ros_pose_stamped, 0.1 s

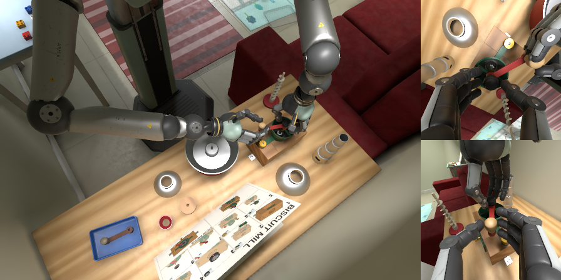R 600 -35 191, 52 79 -31, 84 -55 0, 22, tips 0 -21 145, 23 19 146, 0 19 147, -23 19 146. L 652 41 194, 0 0 -100, -94 -34 0, 34, tips 0 27 145, 23 -25 146, 0 -25 147, -23 -25 147. Base. Camera 741 -427 977, -26 28 -92, 70 72 2
right_pose: {position: {x: 0.5996, y: -0.0351, z: 0.1914}, orientation: {x: -0.712, y: -0.384, z: -0.517, w: 0.279}}
right_gripper: {position: 0.0222}
right_thumb: {thumb_x: 0.0000, thumb_y: -0.0207, thumb_z: 0.1448}
right_index: {index_x: 0.0230, index_y: 0.0186, index_z: 0.1462}
right_middle: {middle_x: 0.0000, middle_y: 0.0192, middle_z: 0.1471}
right_ring: {ring_x: -0.0230, ring_y: 0.0191, ring_z: 0.1464}
left_pose: {position: {x: 0.6516, y: 0.0415, z: 0.1944}, orientation: {x: 0.820, y: -0.572, z: 0.002, w: 0.001}}
left_gripper: {position: 0.0344}
left_thumb: {thumb_x: 0.0000, thumb_y: 0.0270, thumb_z: 0.1449}
left_index: {index_x: 0.0230, index_y: -0.0247, index_z: 0.1462}
left_middle: {middle_x: 0.0000, middle_y: -0.0251, middle_z: 0.1468}
left_ring: {ring_x: -0.0230, ring_y: -0.0247, ring_z: 0.1466}
base: {forward: 0.0000, left: 0.0000, turn_left: 0.000}

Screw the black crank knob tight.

right_pose: {position: {x: 0.5996, y: -0.0349, z: 0.1914}, orientation: {x: -0.712, y: -0.384, z: -0.517, w: 0.279}}
right_gripper: {position: 0.0212}
right_thumb: {thumb_x: 0.0000, thumb_y: -0.0205, thumb_z: 0.1447}
right_index: {index_x: 0.0230, index_y: 0.0190, index_z: 0.1463}
right_middle: {middle_x: 0.0000, middle_y: 0.0189, middle_z: 0.1471}
right_ring: {ring_x: -0.0230, ring_y: 0.0196, ring_z: 0.1460}
left_pose: {position: {x: 0.6520, y: 0.0414, z: 0.1944}, orientation: {x: 0.817, y: -0.576, z: 0.001, w: 0.001}}
left_gripper: {position: 0.0250}
left_thumb: {thumb_x: 0.0000, thumb_y: 0.0221, thumb_z: 0.1449}
left_index: {index_x: 0.0230, index_y: -0.0186, index_z: 0.1462}
left_middle: {middle_x: 0.0000, middle_y: -0.0200, middle_z: 0.1468}
left_ring: {ring_x: -0.0230, ring_y: -0.0197, ring_z: 0.1466}
base: {forward: 0.0002, left: -0.0001, turn_left: 0.000}
